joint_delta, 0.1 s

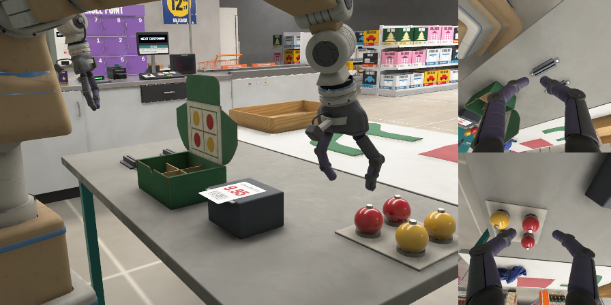R joints 109 66 -123 84 -59 3 21, 443 -525 125, 28 -1 -96, 4 100 0, 62, tips 0 -40 146, 0 39 146. L joints 121 51 -113 128 -71 9 36, 350 279 201, 14 -11 -98, 65 76 0, 18, tips 0 17 146, 0 -17 147. Torso joints 526. Base. Camera -194 -915 358, 65 72 -24, 74 -67 -3

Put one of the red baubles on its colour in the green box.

R437484511443587494484499t500500500i500500500 L499500500500500499500499t500500500i500500500 B500500500
